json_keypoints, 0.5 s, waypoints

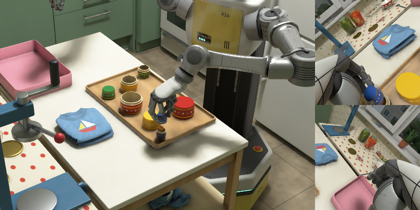R 494 -443 315, 0 0 -100, 100 0 0, 104, tips 9 -10 133, 25 112 135, 7 113 135, -11 113 131. L 658 86 104, 0 0 -100, -87 50 0, 23, tips 15 -30 134, 26 -71 136, 7 -68 135, -11 -47 60. Camera 1885 823 1127, -70 -43 -57, -54 84 3
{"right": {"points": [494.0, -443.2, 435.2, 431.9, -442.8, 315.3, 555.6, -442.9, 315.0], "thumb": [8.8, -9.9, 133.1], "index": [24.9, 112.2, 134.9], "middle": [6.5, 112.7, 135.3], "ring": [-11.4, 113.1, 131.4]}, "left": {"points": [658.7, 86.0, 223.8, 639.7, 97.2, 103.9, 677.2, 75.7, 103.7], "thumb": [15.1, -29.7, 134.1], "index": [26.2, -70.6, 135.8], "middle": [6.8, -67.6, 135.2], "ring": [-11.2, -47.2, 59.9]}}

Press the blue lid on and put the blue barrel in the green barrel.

{"right": {"points": [493.9, -443.2, 435.0, 431.9, -443.0, 315.0, 555.6, -443.0, 314.9]}, "left": {"points": [661.3, 86.4, 194.0, 648.4, 94.2, 74.1, 673.1, 80.1, 73.9], "thumb": [15.1, -47.6, 129.1], "index": [23.9, -57.9, 131.9], "middle": [6.8, -62.6, 133.2], "ring": [-11.2, -46.6, 59.8]}}
